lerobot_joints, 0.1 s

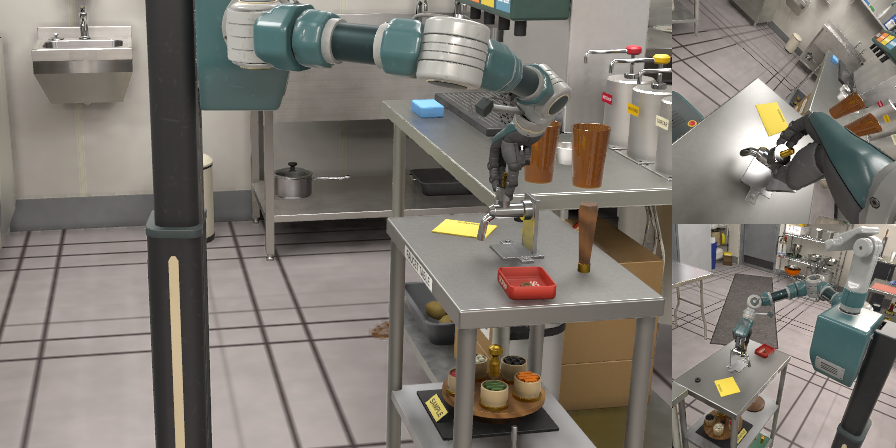R joints 90 36 -108 90 -55 51 115, 507 -16 130, -1 0 -100, -21 98 0, 24, tips 15 27 124, 23 67 125, 6 67 125, -10 43 56, -22 42 51. Torso joints 779. Base. Camera 115 -1923 652, 4 95 -30, 100 -4 1
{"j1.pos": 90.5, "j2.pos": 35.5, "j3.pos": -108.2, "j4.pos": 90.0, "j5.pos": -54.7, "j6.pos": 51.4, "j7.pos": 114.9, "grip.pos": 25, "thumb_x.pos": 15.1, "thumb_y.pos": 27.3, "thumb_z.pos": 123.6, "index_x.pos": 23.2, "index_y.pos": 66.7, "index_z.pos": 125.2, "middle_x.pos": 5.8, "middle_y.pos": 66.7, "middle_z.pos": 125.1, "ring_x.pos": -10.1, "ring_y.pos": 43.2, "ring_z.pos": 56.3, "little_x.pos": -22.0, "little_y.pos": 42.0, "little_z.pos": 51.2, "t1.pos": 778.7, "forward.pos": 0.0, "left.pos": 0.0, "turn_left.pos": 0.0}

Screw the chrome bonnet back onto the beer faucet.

{"j1.pos": 91.5, "j2.pos": 37.3, "j3.pos": -109.9, "j4.pos": 93.3, "j5.pos": -57.0, "j6.pos": 45.4, "j7.pos": 122.0, "grip.pos": 10, "thumb_x.pos": 17.4, "thumb_y.pos": 39.3, "thumb_z.pos": 120.6, "index_x.pos": 22.1, "index_y.pos": 59.5, "index_z.pos": 123.2, "middle_x.pos": 6.6, "middle_y.pos": 61.8, "middle_z.pos": 123.6, "ring_x.pos": -10.2, "ring_y.pos": 43.4, "ring_z.pos": 56.1, "little_x.pos": -21.6, "little_y.pos": 42.0, "little_z.pos": 51.3, "t1.pos": 778.6, "forward.pos": 0.0, "left.pos": -0.1, "turn_left.pos": 0.0}
